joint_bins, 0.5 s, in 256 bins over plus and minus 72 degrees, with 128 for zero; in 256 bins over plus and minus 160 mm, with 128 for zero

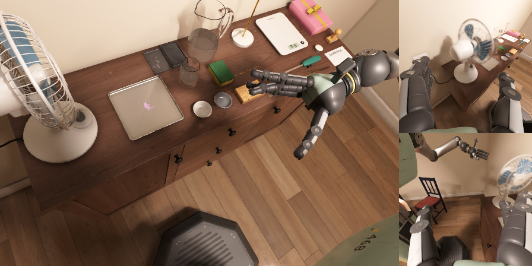R joints -12 52 17 133 -66 38 138, 337 -138 371, 0 98 -18, 100 0 -1, 126, tips 0 -76 145, 23 99 133, 0 74 147, -23 99 133. L joints -28 64 49 100 -64 30 139, 502 474 383, 68 -63 -38, -68 -73 -1, 126, tips 0 76 145, 23 -74 147, 0 -74 147, -23 -74 147. Torso joints 839. Camera 265 159 754, 27 -33 -90, -50 -85 17

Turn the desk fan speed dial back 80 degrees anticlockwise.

128 128 128 128 128 128 128 255 128 128 128 128 127 129 128 128 128 128 127 129 128 128 128 128 128 128 128 255 128 128 128 128 128 128 128 128 128 128 128 128 96
